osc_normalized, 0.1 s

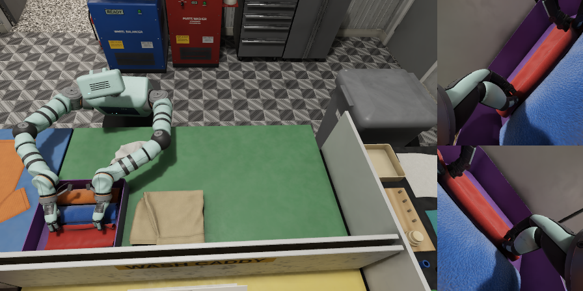R 817 -116 839, 24 2 -97, 95 18 24, 0, tips 13 35 103, 17 47 105, 4 46 104. L 805 57 838, 24 2 -97, -97 6 -24, 2, tips 13 -34 103, 18 -48 104, 3 -50 104. Base. Camera 1172 491 1953, -58 4 -81, 0 100 5

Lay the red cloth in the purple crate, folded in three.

[-0.006, 0.002, 0.009, 0.000, 0.000, 0.000, 0.81, -0.002, -0.021, 0.007, -0.003, 0.011, 0.007, 0.000, 0.007, 0.002, -0.003, -0.005, 0.008, 0.000, 0.000, 0.000, 1.00, -0.001, 0.023, 0.006, -0.004, -0.016, 0.004, 0.000, 0.000, 0.000, 0.000, 0.000, 0.000]
